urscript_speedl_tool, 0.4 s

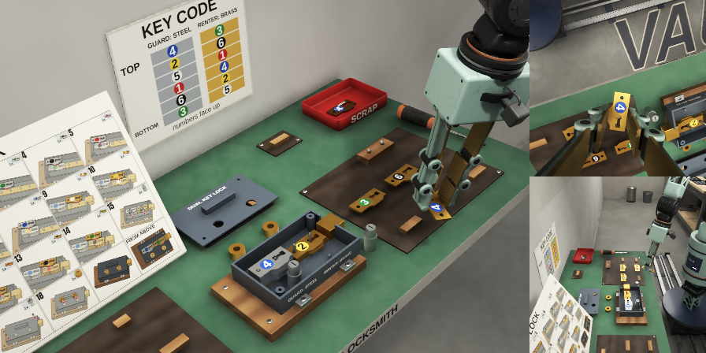R 223 646 818, -20 98 7, -93 -17 -31, 33. Base. Camera 750, -5 59 81, 100 8 0

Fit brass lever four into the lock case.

speedl(in_tool([-0.001, 0.002, -0.004, 0.00, 0.00, 0.00]), a=5)
rq_move(228)
set_base([0.000, 0.000, 0.000])
